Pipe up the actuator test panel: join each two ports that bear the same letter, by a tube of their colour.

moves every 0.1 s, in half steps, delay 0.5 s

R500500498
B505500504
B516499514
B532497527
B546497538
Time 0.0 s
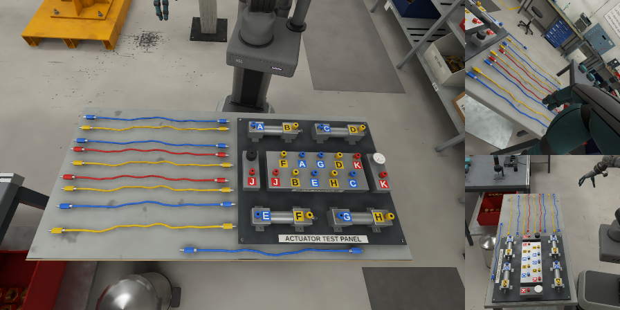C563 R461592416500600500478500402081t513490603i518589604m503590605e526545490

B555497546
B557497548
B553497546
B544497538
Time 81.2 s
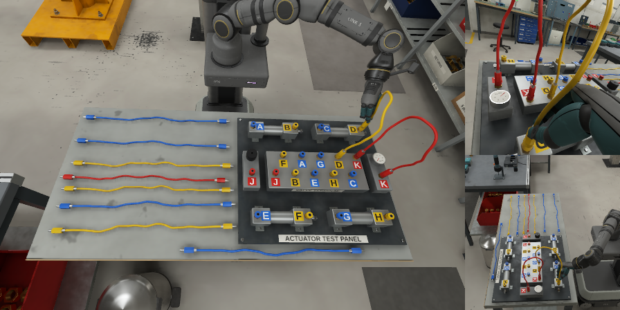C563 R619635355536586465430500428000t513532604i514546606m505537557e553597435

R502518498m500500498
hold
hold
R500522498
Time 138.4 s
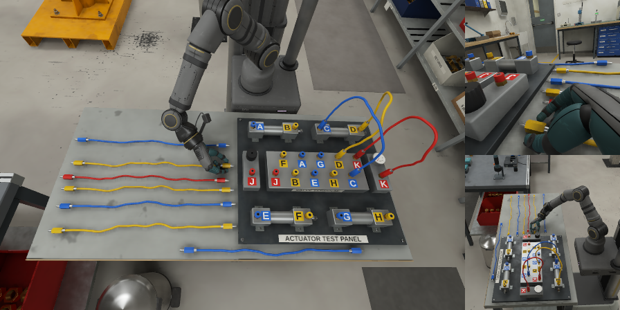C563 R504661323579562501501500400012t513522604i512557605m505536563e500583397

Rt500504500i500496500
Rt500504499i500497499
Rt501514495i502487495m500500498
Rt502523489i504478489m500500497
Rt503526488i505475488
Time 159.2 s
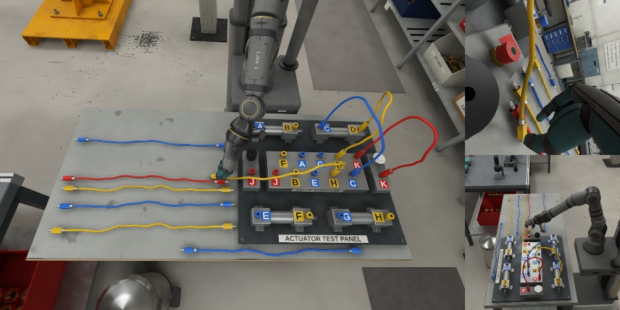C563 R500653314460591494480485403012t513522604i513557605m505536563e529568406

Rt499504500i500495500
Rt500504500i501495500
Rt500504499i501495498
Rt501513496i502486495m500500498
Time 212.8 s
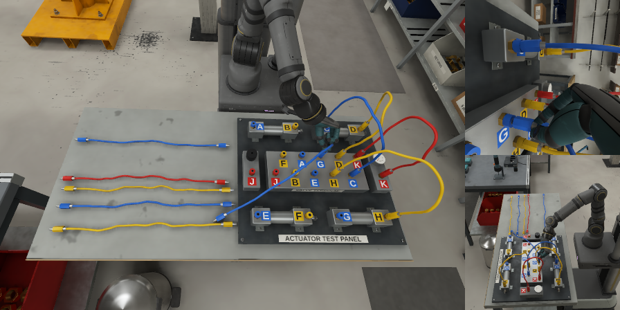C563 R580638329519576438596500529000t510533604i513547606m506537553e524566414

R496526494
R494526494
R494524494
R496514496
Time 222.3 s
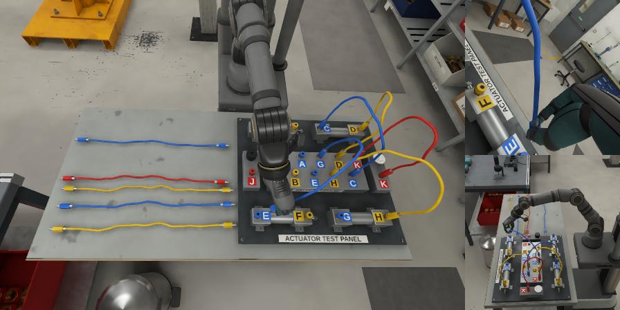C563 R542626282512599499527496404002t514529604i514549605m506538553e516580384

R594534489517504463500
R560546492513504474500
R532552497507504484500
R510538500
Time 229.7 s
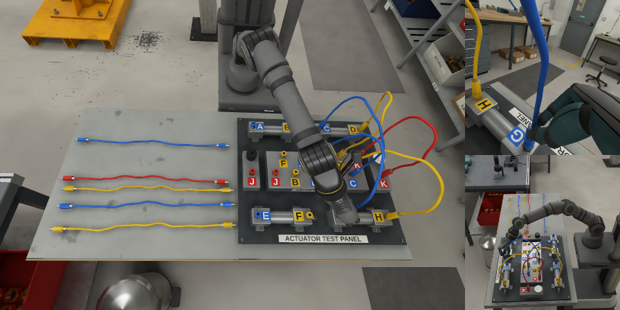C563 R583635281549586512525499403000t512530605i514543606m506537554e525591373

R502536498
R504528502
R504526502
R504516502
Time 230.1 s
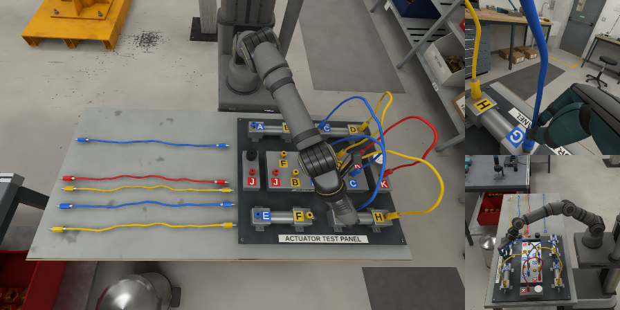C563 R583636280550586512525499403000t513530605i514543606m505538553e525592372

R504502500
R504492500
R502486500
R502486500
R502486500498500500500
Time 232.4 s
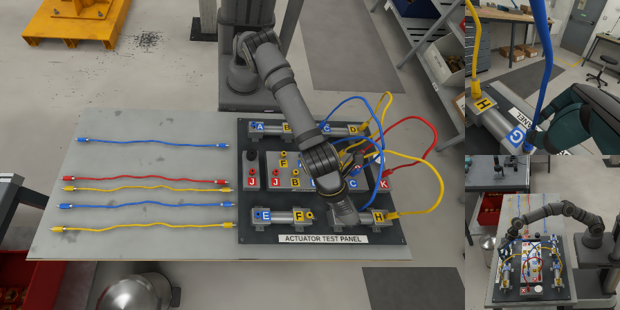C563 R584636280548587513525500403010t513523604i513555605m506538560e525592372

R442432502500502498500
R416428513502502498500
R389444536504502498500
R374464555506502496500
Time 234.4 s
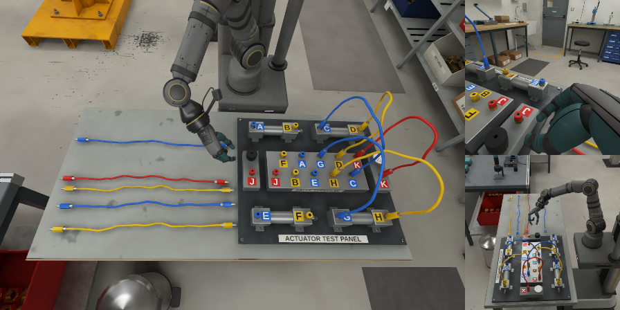C563 R504638326569572507508502400012t513522604i513557605m506537562e501571410

R509534516
R508518506
hold
hold
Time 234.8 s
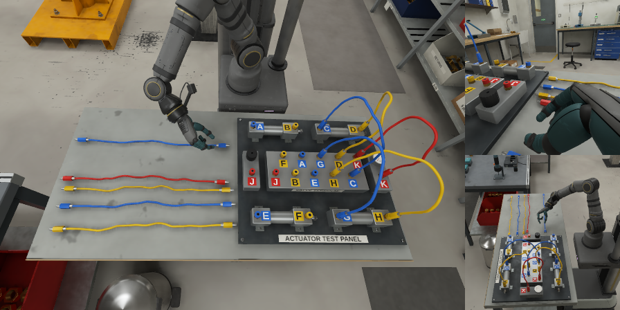C563 R491649339577564501501500400012t513522604i513557605m506537562e492574412

hold
R510510500506500500500
R522520499512500500500
R534534499518500501500
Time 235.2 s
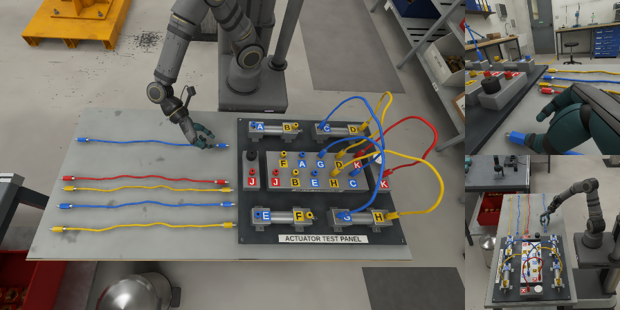C563 R492654341579561500500500400012t513522604i513557605m506537562e490575412

R540538499518498501500
R536534501514500501500
R526522501
hold
R506506500
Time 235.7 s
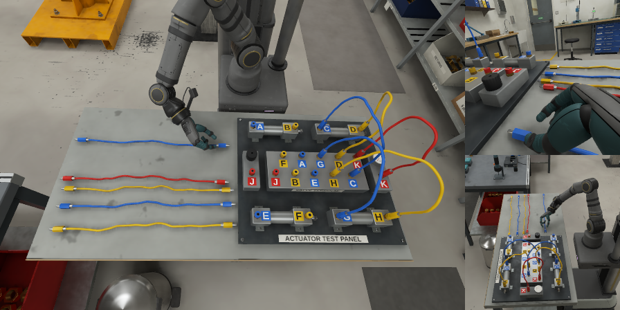C563 R496657341579561504500506400012t513522604i513557605m506537562e490575411

R504506500t500504500i500497500
hold
Rt500504500
Rt500504500i499498501
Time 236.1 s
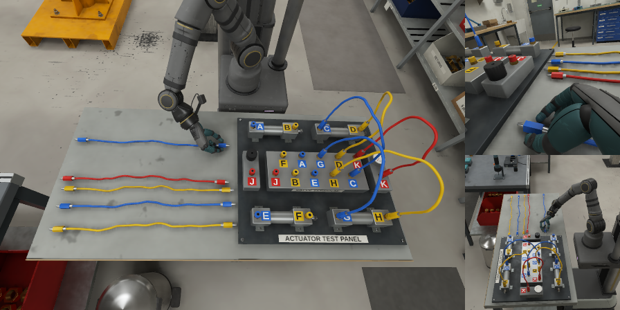C563 R500661342579561507500511401011t513522604i513555605m506537562e491575410

Rt499500500i499502500
Rt500510497i500492497m500500499
Rt502520492i502483492m500500497
Rt503526488i504476489
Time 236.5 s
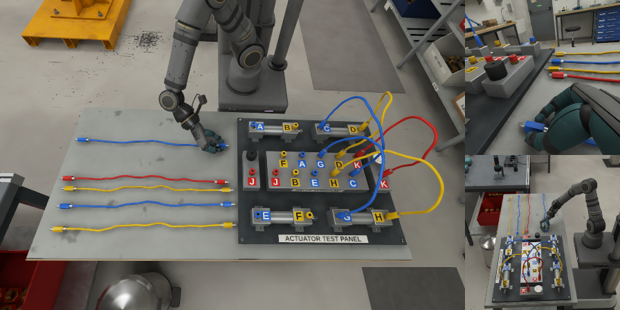C563 R501661341579561507500511401006t513526605i514552605m506537562e491575410

R500500500i504478490m500500497
R500492500t503524489m500500497
R500472500
R500442500t503521491i504480491m500500497
R500426500t502513496i502487496
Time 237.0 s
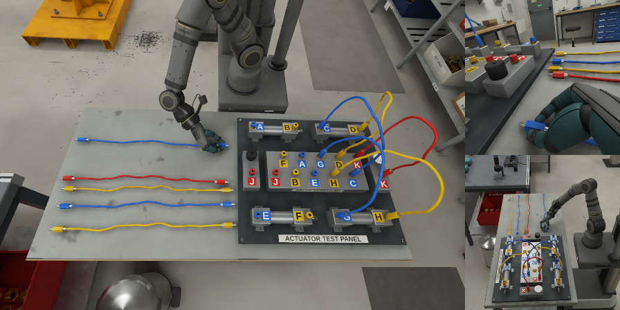C563 R501661342579561507500511401002t513528604i513550604m506537560e491575410

R500428500t502509497i501491497m500500498
R500448498t502512496i502488496m500500498
R500472498t503516494i503486494m500500498
Rt503514495i502488495
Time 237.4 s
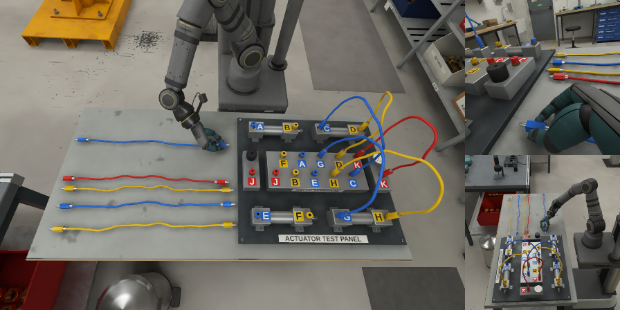C563 R501657342579561507500512401002t512529604i513550604m506537557e494573411

Rt502510497i501492497m500501498
Rm500501499
hold
hold
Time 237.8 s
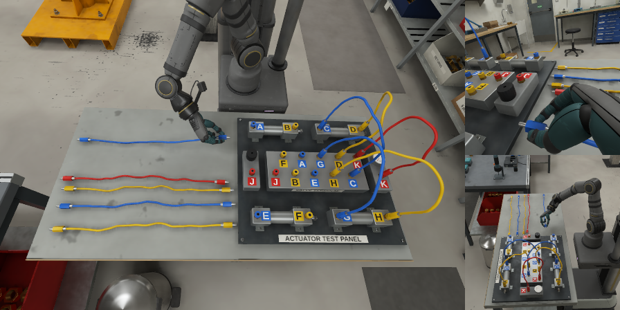C563 R501647342578562507500512401003t512528604i514550604m506537554e501570413

Rt503511496i502490497
hold
hold
hold
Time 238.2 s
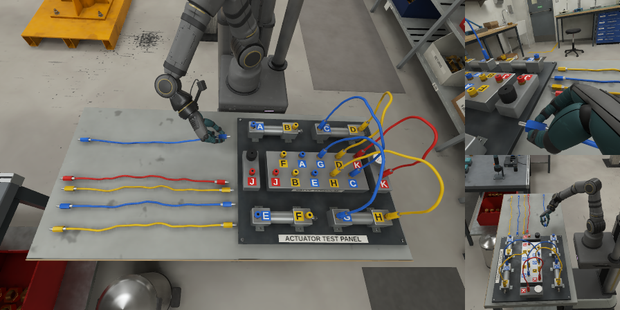C563 R501647342579561507500512401004t512528604i513550604m506538552e501570413

R504486498500492508500
R510472498501484518500
R522462493501474534500
R534462493502466546500
R544464490500460554500
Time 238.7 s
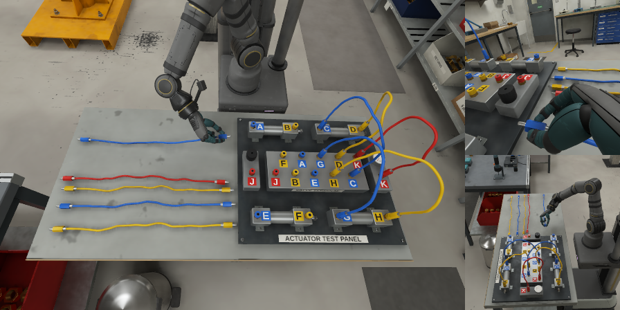C563 R501647342579561507500512401004t512528604i514550604m506538552e501570413

R548464490496458560500t502512496i501489496
R552464490490456560500t502511497i500490497
R554466490486454561500
R556468492482452557500
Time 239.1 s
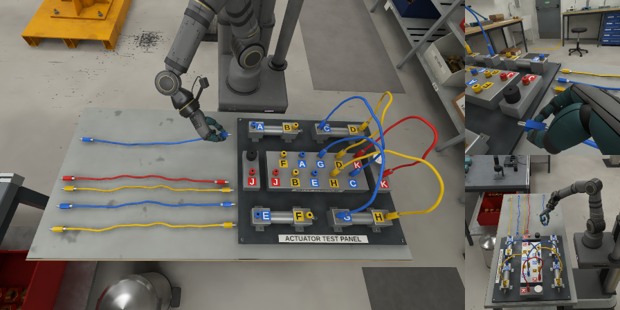C563 R503642342569571515509513401004t513528604i514550604m506538552e508568414

R556470492478450555500
R554470490474448549500e567504536
R554472490470446545500
R550476488465444537500
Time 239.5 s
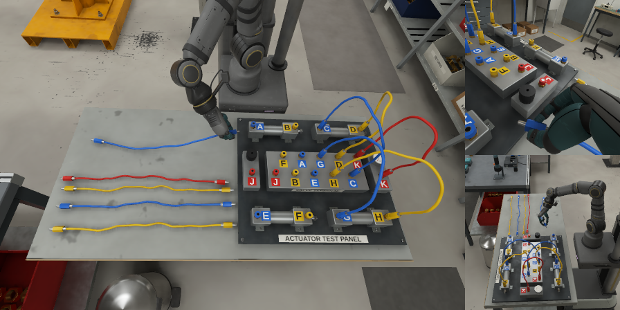C563 R510637340533591526529516406004t513528604i513550605m506538552e520566418

R550478488461442531500
R548480488459440524500
R548480486459438518500
R545482484460438509500
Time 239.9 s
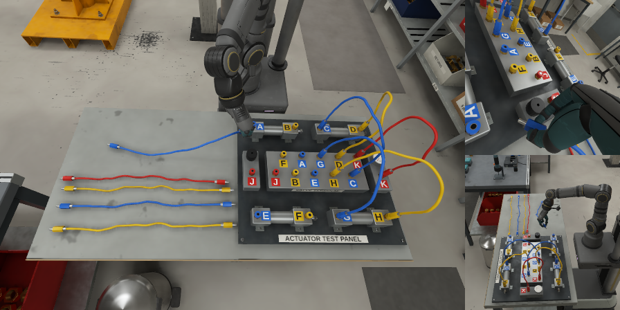C563 R519632339495598517551517416004t513528604i513551605m506538552e532566424

R545486480462438503500
R547488478464436497500
R549492476468436493500
R551496472472434491500
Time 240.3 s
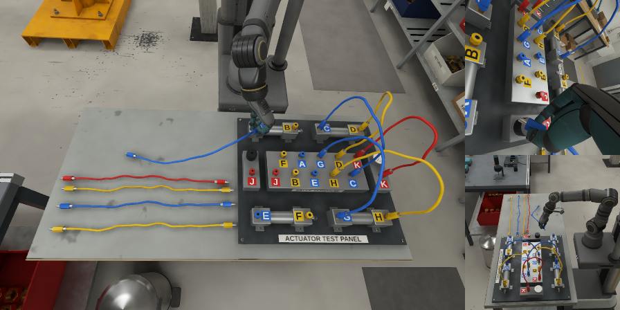C563 R527628336475596487575511435003t513528604i513551605m506538552e537567431

R555498468478434489500t500510497
R561504464482432489500
R567508460488432490500
R570512457492432494500t499512496i502489496
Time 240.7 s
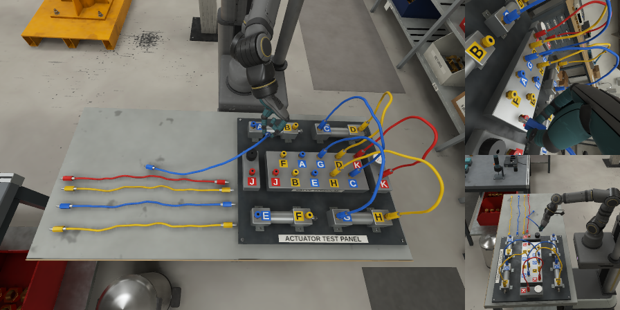C563 R536625332484589458594501467003t514528604i513551605m506538552e533566432

R574516455494434496500
R578520455496434498500e446538378
R578526457498436500500
R569532461496444502500
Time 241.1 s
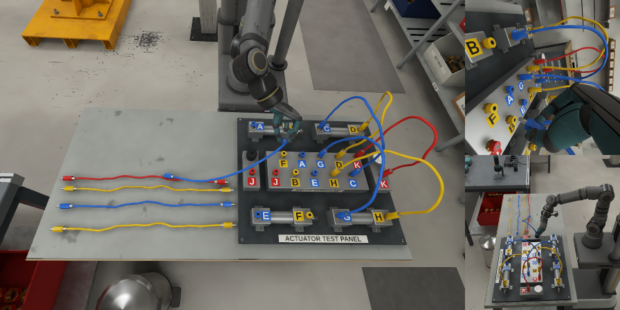C563 R547625326510583445599493508004t514528604i513550605m506538552e523566419

R555540468496452502500t501514495i503486495
R535546479496466500500t501517494i503484493
R518548489496478498500t500512496i501489496
R506536496
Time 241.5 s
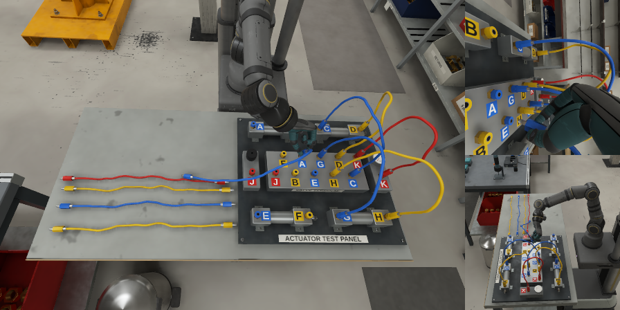C563 R562628318533581452588492547003t513528604i513550605m506538552e514571398

Rt502512496
hold
hold
hold
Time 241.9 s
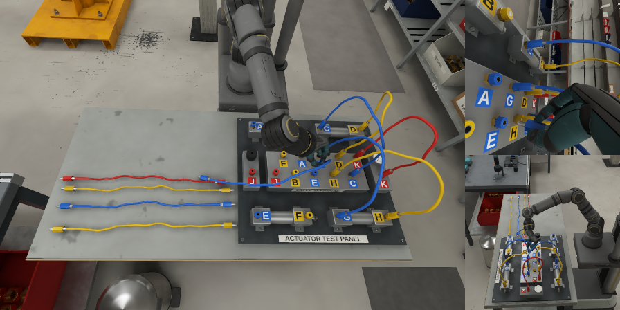C563 R571635313545580461572494570003t512528604i515549604m506538552e513580384

hold
hold
R498498500
hold
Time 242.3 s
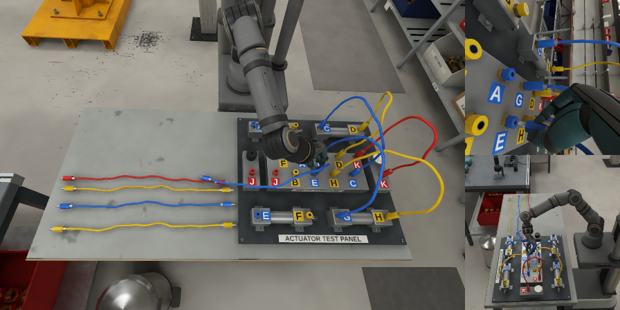C563 R572639313546580461570494572003t512528604i513550604m506538552e512581383

hold
R498496502492500498500
R500496504484500497500
R500496506478500497500
R500500506478500497500
R500502504484500499500
R500506502
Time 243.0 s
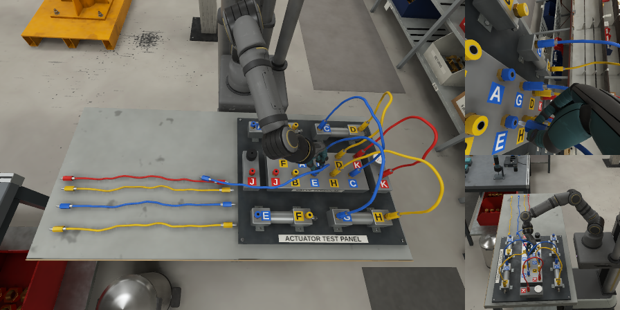C563 R572638313547579460570495571003t512528604i513550604m506538552e512581384

hold
hold
hold
R498500500
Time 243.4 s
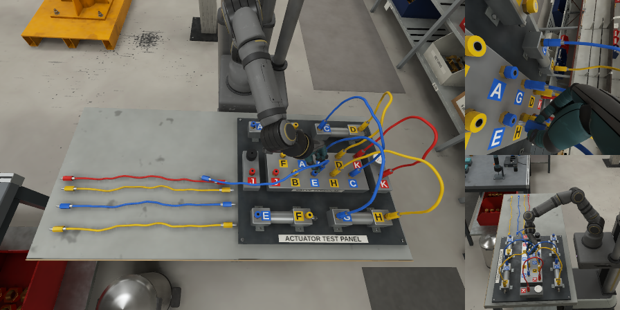C563 R572638314548573451570502572003t512528604i513550604m506538552e511578388

hold
hold
R500502500
R500506502
R500506502
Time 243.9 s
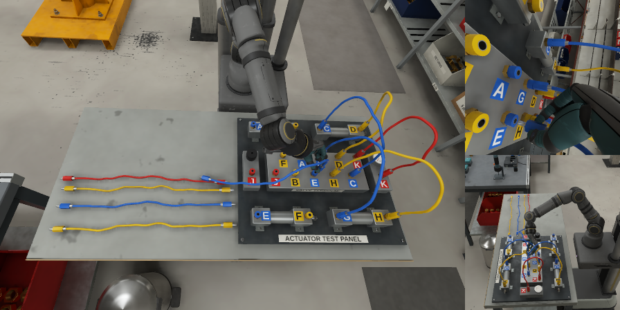C563 R572639314548572450570503572003t512528604i513550604m506538552e511578388

R500506500
R500504500
R500506500
R498508500
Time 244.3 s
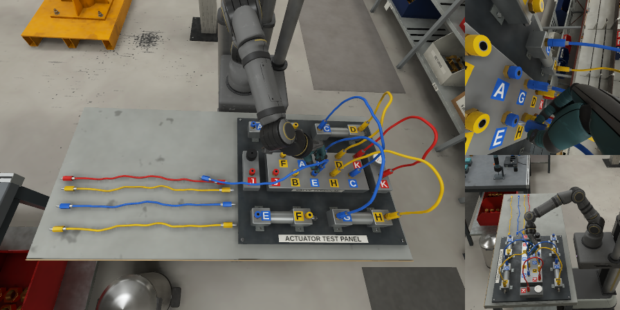C563 R572639314548572450570503572003t512528604i513550604m506538552e511578388

R498512500
hold
Rt502513496i502488496
Rt503516494i503486494
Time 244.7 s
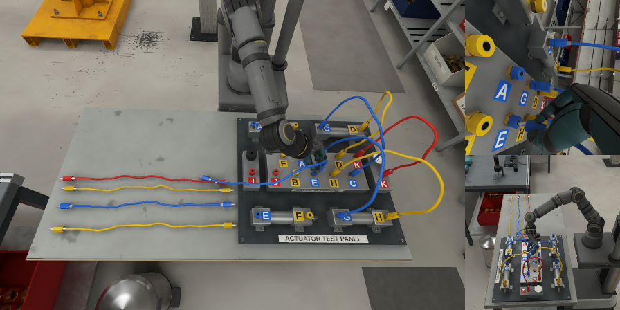C563 R572640314548572450570503572003t512528604i513550604m506538552e511578387

Rt503519493i503483493
Rt504521491i503481491
Rt505524490i504478490
Rt505526489i504476488
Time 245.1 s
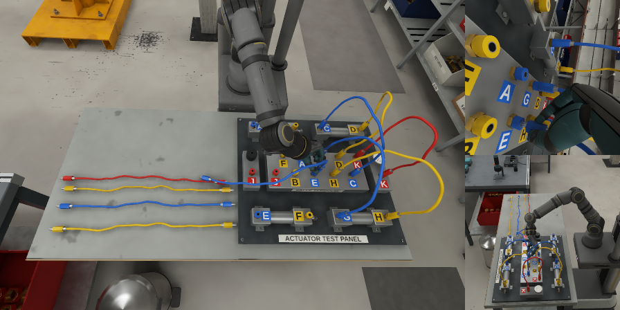C563 R572642314548572450570503572003t511528604i513550604m506538552e511578387

hold
Rt506525489
hold
hold
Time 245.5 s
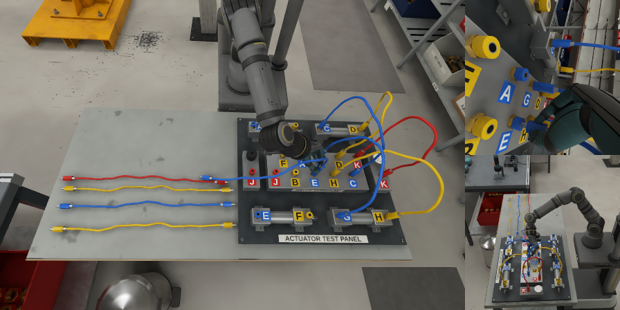C563 R572642314548572450570503572002t511529604i515549604m506538552e511578387

hold
R498506496
R496510494
R496514494
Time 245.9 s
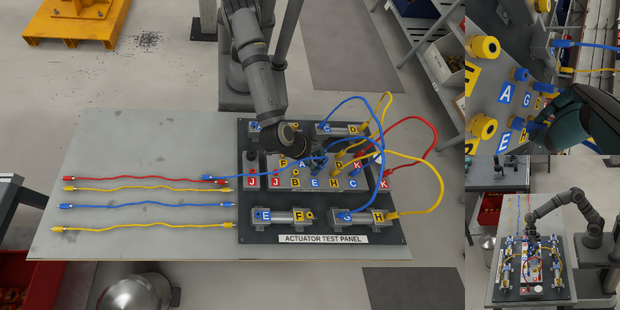C563 R572642314548572450570503572002t511529604i514549604m506538552e511578387

R496518494500500500500
hold
Rt507525488
hold
hold
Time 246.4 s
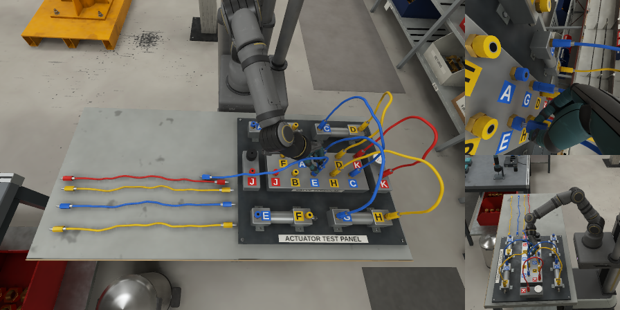C563 R572642314548572450570503572002t511529604i514549604m506538552e511579387

hold
hold
hold
R498506496t504513495i502487495
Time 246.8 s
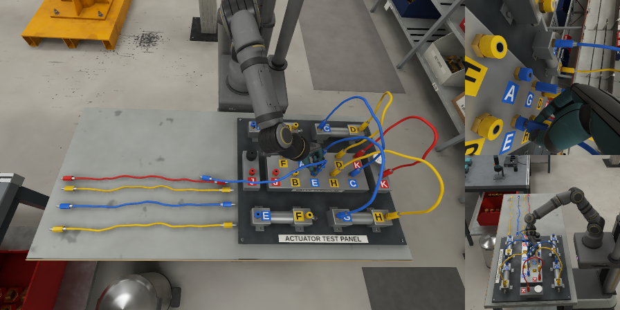C563 R572643314549572450569503572002t510529604i514549604m506538552e511579386

R498500496t499500500i500499500
R498494498502500502500t500499500i500501500
R498486500504500500500t500499500i500501500
R496478502506500500500t500499500i500501500
R494474504508500500500t500498500i500502500
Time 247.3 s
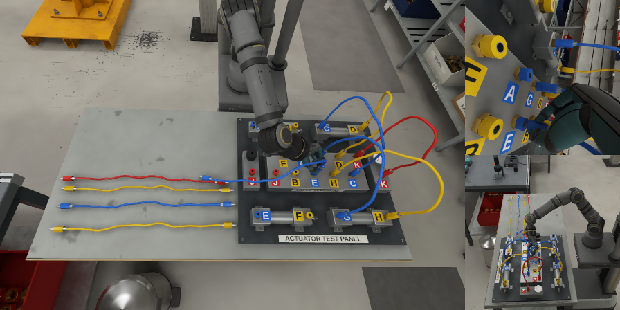C563 R572643314549572450569503572002t510529604i514550604m506538552e511579386

R496476502
R502482498
Rt501498500m500499504
Rt502498500i500501500m500498506
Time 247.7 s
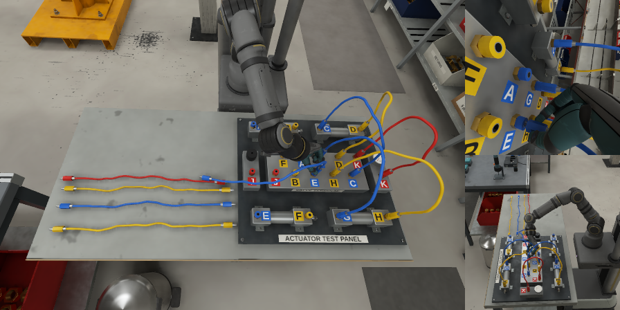C563 R572642314548573451569502572006t510527604i513552605m506538552e511579387

Rm500498506
Rm500498504
Ri499501500m500499503
hold
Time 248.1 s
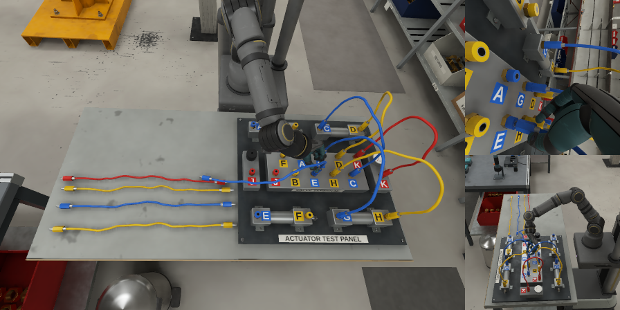C563 R572638314548574454569500572008t510525604i513554605m506538553e511578387

R500496498
R502494496t501502501i500499501m499502502
R502494496t501504501i501497501
Ri501495500
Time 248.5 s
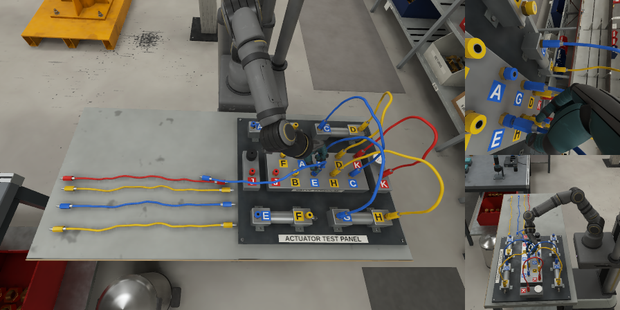C563 R572638314548574454569500572009t512524604i513555605m506535560e511578387

Rt500506500i500493500
Rt500506500i500494500
Rt500506500i501494500
Ri501493499
Rt500507498i501492498
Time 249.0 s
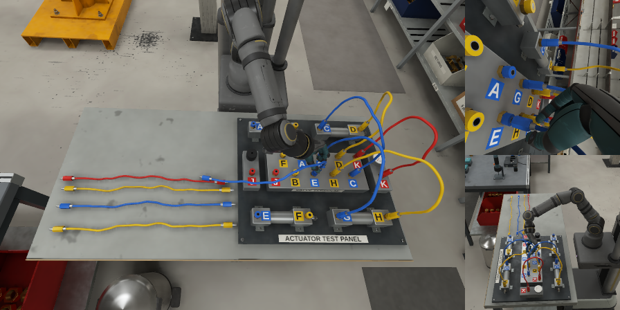C563 R572637313548574454569500572006t513526605i513553606m505537562e512579387

Rt501516494i502484494m500500498
Rt502523490i504477489m500500497
Rt503525489i505475488
R500504500m500500497
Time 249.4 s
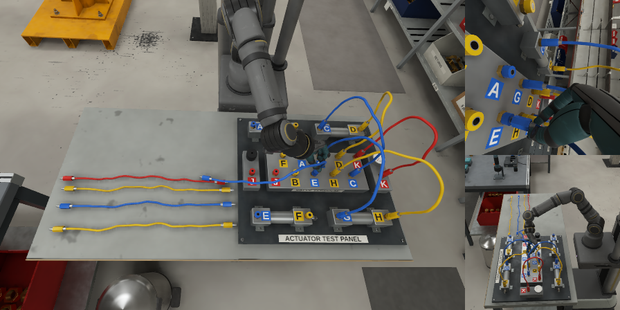C563 R572637313548574454569500572000t513530605i513548606m505537562e512578387

R500508498t503525489i505475488
R500512498t503526488i505474487m500500497
R500516498
R500518498m500500497
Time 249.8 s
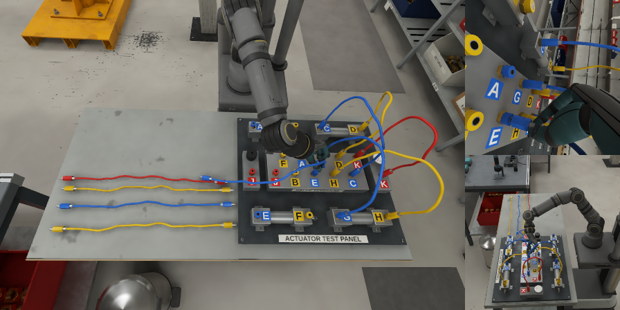C563 R572637313548574454569500572000t513532605i514546606m505537560e512579387

R500520496
hold
Rm500500498
hold
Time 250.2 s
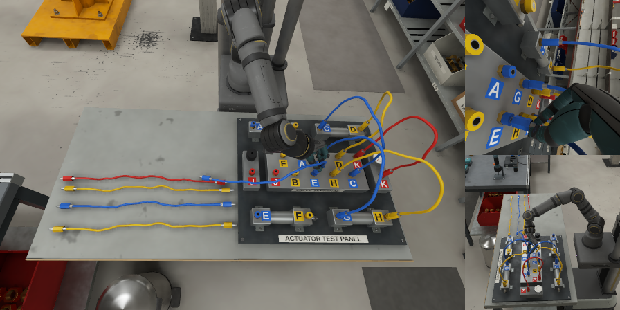C563 R572637313549574453569500572000t512532605i513546606m505537557e511579386

hold
hold
R498516496
R498518496
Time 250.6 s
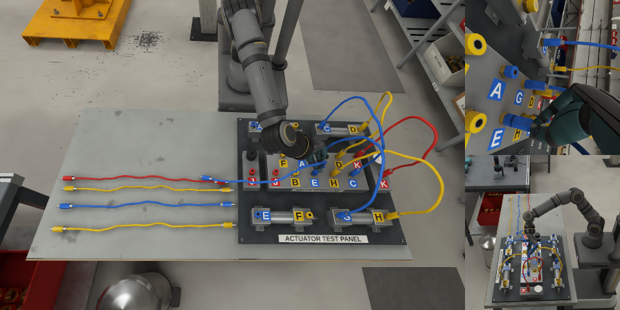C563 R573639313549574453569500572000t510533604i513547606m505537554e511579386

R498512496
R498502498
R498492498
R498486498
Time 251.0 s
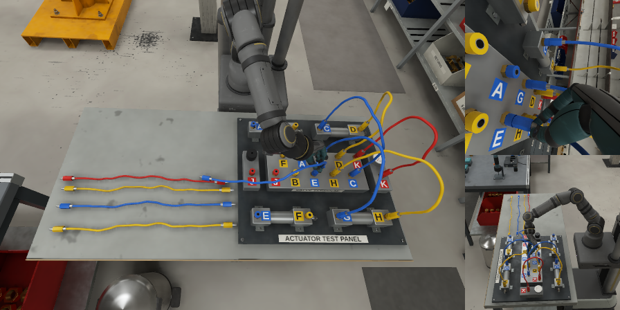C563 R573639313549574453569500572000t510533604i513547606m505537553e511579386

R500486500
hold
hold
hold
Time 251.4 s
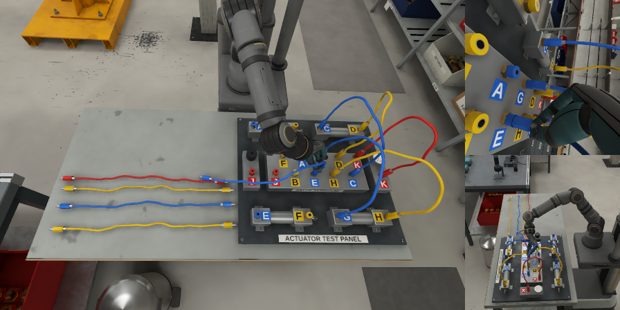C563 R572639313549574454569500572000t511533605i514547606m505537553e511579386

hold
hold
Rm500501499
Rt502518492i503482491m500500501
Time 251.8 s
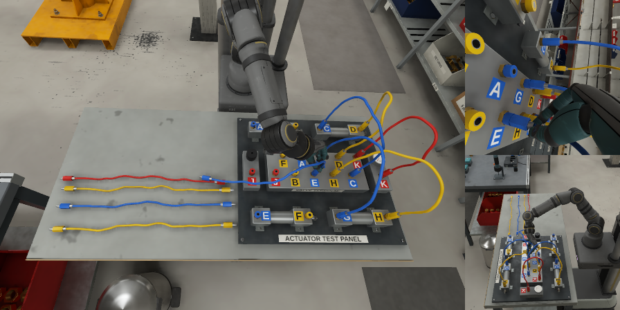C563 R572638313548574454569500572000t512533605i514546606m505537553e512579386

Rt501503497i500497497m500498503
Rt500491500i499509500m500499506
Rt500489500i499511499
Rt499489500i499512500m500500503
Rt500495500i499506500m500500502
Ri499501500m500500502
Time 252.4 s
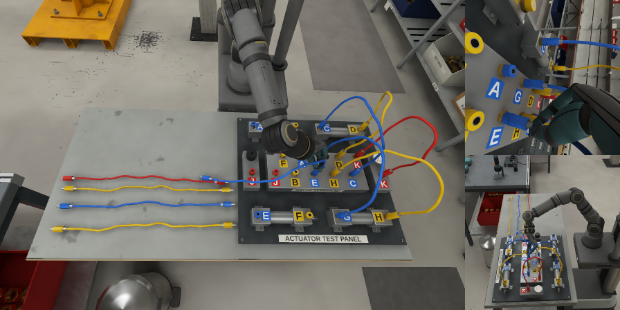C563 R573638313548574454569500572000t513532604i514546606m505537554e512579386

R496498500i500499500m500500502
R486482511500502500500m500500502
R471460523502504502500
R449436540506510506500
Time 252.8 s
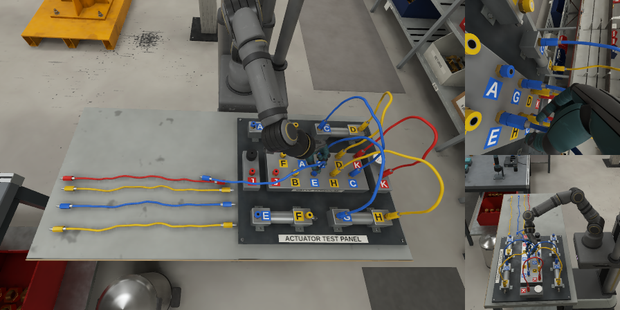C563 R573637313548574453569500572013t513521604i513558605m505536560e512578387

R432422549510518510500m500501501
R418422549518530513500
R409432541527538515500
R405452527533546517500
R404470515537550517500
